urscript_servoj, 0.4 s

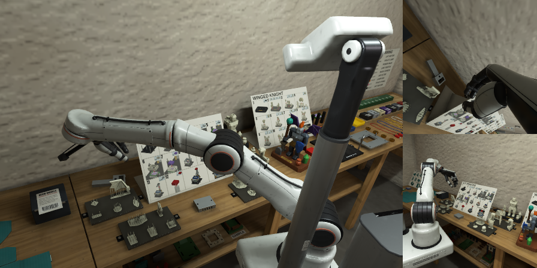R joints -67 50 44 -86 109 13, 499 556 220, 14 -55 -83, 98 17 5, 17, tips 21 47 177, 33 86 178, 9 86 178, -14 57 94, -30 56 85. Torso joints 441. Base. Camera -433 507 853, 83 -22 -51, -22 -97 6
servoj([-1.1734, 0.8713, 0.7598, -1.5023, 1.9048, 0.2312])
rq_move(222)
set_thumb([0.021, 0.047, 0.177])
set_index([0.033, 0.086, 0.178])
set_middle([0.009, 0.086, 0.178])
set_ring([-0.014, 0.057, 0.094])
set_little([-0.030, 0.056, 0.085])
set_torso([0.441])
set_base([0.000, 0.000, 0.0000])

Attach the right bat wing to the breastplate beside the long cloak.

servoj([-1.1827, 0.9568, 0.7639, -1.4199, 1.7423, 0.2596])
rq_move(223)
set_index([0.033, 0.085, 0.178])
set_middle([0.008, 0.086, 0.178])
set_ring([-0.014, 0.057, 0.093])
set_base([0.000, 0.000, 0.0002])
